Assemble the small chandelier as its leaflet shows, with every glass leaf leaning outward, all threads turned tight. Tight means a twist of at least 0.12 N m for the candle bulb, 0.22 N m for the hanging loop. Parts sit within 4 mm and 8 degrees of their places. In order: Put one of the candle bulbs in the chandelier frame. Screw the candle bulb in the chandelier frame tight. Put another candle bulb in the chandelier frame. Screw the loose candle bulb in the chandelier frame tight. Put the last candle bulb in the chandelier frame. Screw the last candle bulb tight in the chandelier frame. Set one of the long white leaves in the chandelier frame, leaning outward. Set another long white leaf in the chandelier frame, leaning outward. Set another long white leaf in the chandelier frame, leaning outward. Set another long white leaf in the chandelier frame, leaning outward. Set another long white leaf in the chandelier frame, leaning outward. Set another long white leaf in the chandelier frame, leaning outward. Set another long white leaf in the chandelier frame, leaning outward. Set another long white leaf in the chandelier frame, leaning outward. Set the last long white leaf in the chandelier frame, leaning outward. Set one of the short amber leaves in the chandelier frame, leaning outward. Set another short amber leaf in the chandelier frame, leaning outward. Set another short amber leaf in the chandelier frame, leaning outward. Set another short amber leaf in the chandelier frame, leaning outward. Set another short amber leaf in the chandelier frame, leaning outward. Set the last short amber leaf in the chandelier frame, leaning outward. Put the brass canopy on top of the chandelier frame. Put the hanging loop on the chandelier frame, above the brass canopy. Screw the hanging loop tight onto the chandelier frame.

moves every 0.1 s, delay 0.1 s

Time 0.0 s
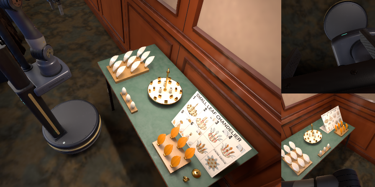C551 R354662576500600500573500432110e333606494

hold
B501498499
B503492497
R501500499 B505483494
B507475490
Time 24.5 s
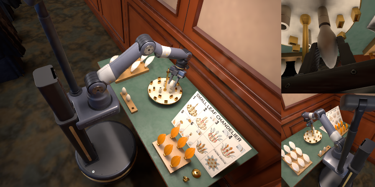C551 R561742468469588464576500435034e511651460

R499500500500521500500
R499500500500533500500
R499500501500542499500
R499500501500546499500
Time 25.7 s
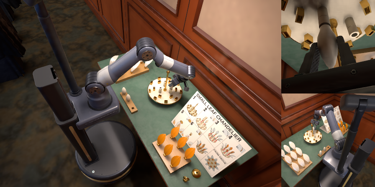C551 R561742470478588542413501451034e509639438

R500500500499547501500
R500500499500546501500
R500500499500545501500
R500500499499536501500
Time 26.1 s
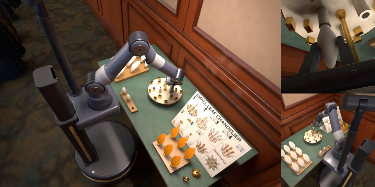C551 R562742470510587548402501519034e500629436

R499500498499526501510
R499500499500514501509
hold
R499499499
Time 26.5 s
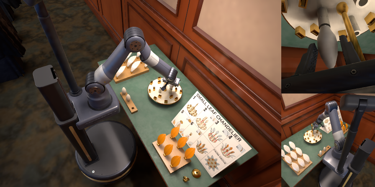C551 R562742470521588544409500543043e496627437

R499499499500498501500
R499499500500491500500
R499500500499482500500
R498500500500470500500
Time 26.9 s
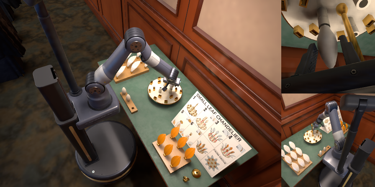C551 R562742470515588545405500530043e498628436

R498500500500460500500
R498499500500454500500
R498499499500451500500
R497500499500450500500
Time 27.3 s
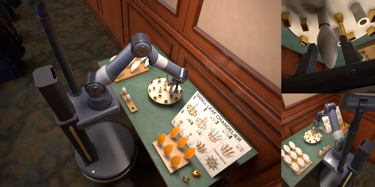C551 R562742470484588544407501464043e507637437

R497500499500450500500
R498500499500450501500
R498500498500451501500
R498500498500451500500
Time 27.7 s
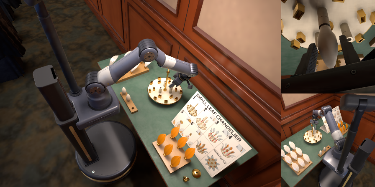C551 R561742469457588520457500409043e514649444

R498499498500451500500
R499499498500450500500
R499500498500450500500
R500499498500453500500
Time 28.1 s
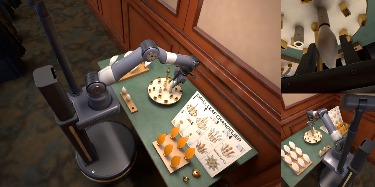C551 R561742469455588486531500405043e515654454

R500499498500458500500
R500499498500466500500
R500499499500475499478
R500500500500487499500
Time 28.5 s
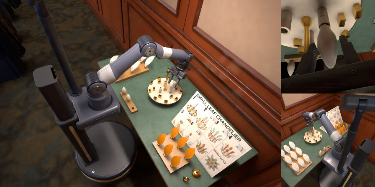C551 R561742468468588465574500433038e511651460

R500499500500496500500
hold
R499499499500502500500
R499500499500510500500
